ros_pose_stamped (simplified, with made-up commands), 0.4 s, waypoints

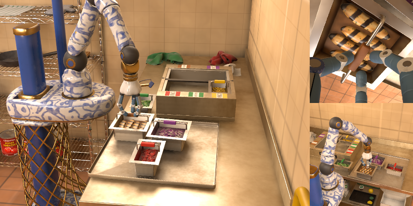R 368 -224 113, 0 0 -100, -5 -100 0, 29, tips 0 -21 147, 20 11 147, -20 12 147. Base. Camera 678 -1725 814, -13 91 -40, 99 14 -1
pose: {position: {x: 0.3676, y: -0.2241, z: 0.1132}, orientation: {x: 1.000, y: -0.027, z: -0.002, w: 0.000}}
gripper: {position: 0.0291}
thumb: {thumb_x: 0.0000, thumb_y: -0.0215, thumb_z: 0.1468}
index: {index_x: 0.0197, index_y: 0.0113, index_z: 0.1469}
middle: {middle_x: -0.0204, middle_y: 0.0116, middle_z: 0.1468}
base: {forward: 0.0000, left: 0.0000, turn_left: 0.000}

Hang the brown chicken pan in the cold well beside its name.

pose: {position: {x: 0.3677, y: -0.2241, z: 0.1019}, orientation: {x: 1.000, y: -0.025, z: -0.001, w: 0.001}}
gripper: {position: 0.0000}
thumb: {thumb_x: 0.0000, thumb_y: -0.0061, thumb_z: 0.1406}
index: {index_x: 0.0017, index_y: 0.0012, index_z: 0.1382}
middle: {middle_x: -0.0024, middle_y: 0.0013, middle_z: 0.1380}
